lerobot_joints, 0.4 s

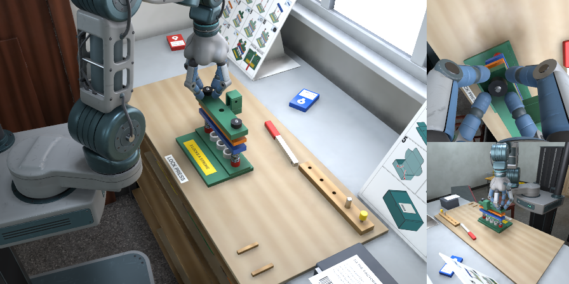R joints 25 -62 4 112 -1 64 97, 472 131 172, -1 0 -100, 51 -86 -1, 35, tips 0 -28 157, 27 0 157, 0 27 157, -27 0 157. Torso joints 538. Base. Camera 217 -792 826, 21 72 -66, 96 -29 -2
{"j1.pos": 24.8, "j2.pos": -61.7, "j3.pos": 4.5, "j4.pos": 111.8, "j5.pos": -0.9, "j6.pos": 63.8, "j7.pos": 96.8, "grip.pos": 22, "thumb_x.pos": 0.0, "thumb_y.pos": -27.7, "thumb_z.pos": 157.5, "index_x.pos": 27.0, "index_y.pos": 0.0, "index_z.pos": 157.0, "middle_x.pos": 0.0, "middle_y.pos": 26.7, "middle_z.pos": 157.0, "ring_x.pos": -27.1, "ring_y.pos": 0.0, "ring_z.pos": 157.2, "t1.pos": 538.2, "forward.pos": 0.0, "left.pos": 0.0, "turn_left.pos": 0.0}

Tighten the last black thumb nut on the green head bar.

{"j1.pos": 23.8, "j2.pos": -60.5, "j3.pos": 2.1, "j4.pos": 108.2, "j5.pos": -1.2, "j6.pos": 69.8, "j7.pos": 96.8, "grip.pos": 22, "thumb_x.pos": 0.0, "thumb_y.pos": -27.7, "thumb_z.pos": 157.5, "index_x.pos": 26.8, "index_y.pos": 0.0, "index_z.pos": 156.9, "middle_x.pos": 0.0, "middle_y.pos": 26.8, "middle_z.pos": 157.2, "ring_x.pos": -27.2, "ring_y.pos": 0.0, "ring_z.pos": 157.2, "t1.pos": 538.2, "forward.pos": 0.0, "left.pos": 0.0, "turn_left.pos": 0.0}
